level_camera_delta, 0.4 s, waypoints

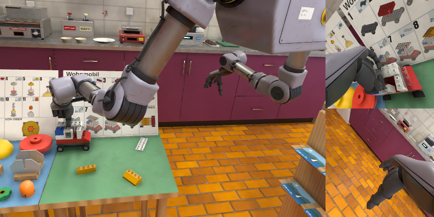R 313 448 1223, 0 100 0, -52 0 86, 96, tips 15 -12 123, 26 105 124, 5 106 125, -16 106 122, -40 102 103. L -351 504 849, 0 100 0, 44 0 -90, 9, tips 15 -28 108, 22 -59 108, 5 -45 63, -12 -43 55, -28 -40 51. Base. Camera 597, 3 43 90, 100 -7 0

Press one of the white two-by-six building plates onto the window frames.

R502500499500500500500 L507518493499500498491t502489497i499510497m500500500r500500500l500500500 B500500500
